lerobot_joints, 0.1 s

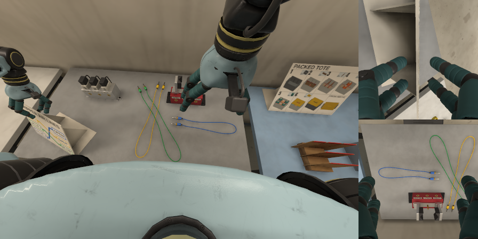R joints 145 32 -104 124 -42 81 173, 279 -58 1269, 0 0 -100, 0 100 0, 112, tips 19 -66 131, 19 66 131, -19 66 131, -19 -66 131. L joints 103 79 -123 65 83 -96 -37, 326 650 1045, -45 19 -88, -81 34 48, 30, tips 19 23 131, 19 -23 131, -19 -23 131, -19 23 131. Torso joints 830. Base. Camera 114 7 1508, 43 3 -90, 7 -100 0
{"right_j1.pos": 144.5, "right_j2.pos": 32.1, "right_j3.pos": -103.5, "right_j4.pos": 124.4, "right_j5.pos": -42.3, "right_j6.pos": 81.2, "right_j7.pos": 172.6, "right_grip.pos": 100, "right_thumb_x.pos": 18.6, "right_thumb_y.pos": -65.8, "right_thumb_z.pos": 131.2, "right_index_x.pos": 18.6, "right_index_y.pos": 65.7, "right_index_z.pos": 131.2, "right_middle_x.pos": -18.6, "right_middle_y.pos": 65.7, "right_middle_z.pos": 131.2, "right_ring_x.pos": -18.6, "right_ring_y.pos": -65.7, "right_ring_z.pos": 131.2, "left_j1.pos": 103.4, "left_j2.pos": 78.7, "left_j3.pos": -122.7, "left_j4.pos": 65.1, "left_j5.pos": 83.1, "left_j6.pos": -96.4, "left_j7.pos": -37.1, "left_grip.pos": 27, "left_thumb_x.pos": 18.6, "left_thumb_y.pos": 23.0, "left_thumb_z.pos": 130.8, "left_index_x.pos": 18.6, "left_index_y.pos": -22.9, "left_index_z.pos": 131.0, "left_middle_x.pos": -18.6, "left_middle_y.pos": -22.7, "left_middle_z.pos": 131.1, "left_ring_x.pos": -18.6, "left_ring_y.pos": 23.0, "left_ring_z.pos": 131.2, "t1.pos": 830.1, "forward.pos": 0.0, "left.pos": 0.0, "turn_left.pos": 0.0}

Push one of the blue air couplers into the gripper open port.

{"right_j1.pos": 144.5, "right_j2.pos": 32.2, "right_j3.pos": -103.5, "right_j4.pos": 124.4, "right_j5.pos": -42.3, "right_j6.pos": 81.2, "right_j7.pos": 172.5, "right_grip.pos": 100, "right_thumb_x.pos": 18.6, "right_thumb_y.pos": -65.8, "right_thumb_z.pos": 131.2, "right_index_x.pos": 18.6, "right_index_y.pos": 65.7, "right_index_z.pos": 131.2, "right_middle_x.pos": -18.6, "right_middle_y.pos": 65.7, "right_middle_z.pos": 131.2, "right_ring_x.pos": -18.6, "right_ring_y.pos": -65.7, "right_ring_z.pos": 131.2, "left_j1.pos": 105.9, "left_j2.pos": 77.9, "left_j3.pos": -120.5, "left_j4.pos": 66.7, "left_j5.pos": 83.0, "left_j6.pos": -100.9, "left_j7.pos": -35.3, "left_grip.pos": 27, "left_thumb_x.pos": 18.6, "left_thumb_y.pos": 23.2, "left_thumb_z.pos": 131.5, "left_index_x.pos": 18.6, "left_index_y.pos": -23.5, "left_index_z.pos": 131.1, "left_middle_x.pos": -18.6, "left_middle_y.pos": -23.2, "left_middle_z.pos": 131.2, "left_ring_x.pos": -18.6, "left_ring_y.pos": 22.9, "left_ring_z.pos": 131.3, "t1.pos": 830.1, "forward.pos": 0.0, "left.pos": 0.0, "turn_left.pos": 0.0}
